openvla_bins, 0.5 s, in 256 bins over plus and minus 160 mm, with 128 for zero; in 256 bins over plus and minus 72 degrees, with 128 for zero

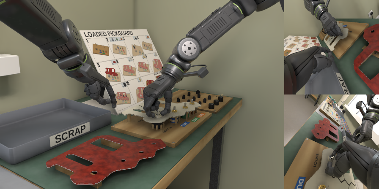R 42 62 697, -5 97 24, -82 10 -57, 10, tips 14 23 90, 14 56 91, 5 36 61, -8 33 55, -18 33 49. L -116 36 647, -11 93 34, -62 20 -76, 0, tips 28 -66 80, 24 -92 102, 5 -33 54, -8 -32 50, -19 -32 46. Base. Camera 273, 1 -96 -26

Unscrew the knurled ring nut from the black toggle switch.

127 128 125 128 102 120 12 128 132 127 128 125 127 128 128 126 128 129 126 129 128 127 128 128 128 128 128 128 1 128 128 128 128 128 128 128 128 128 128 128 128 128 128 128 128 128 128
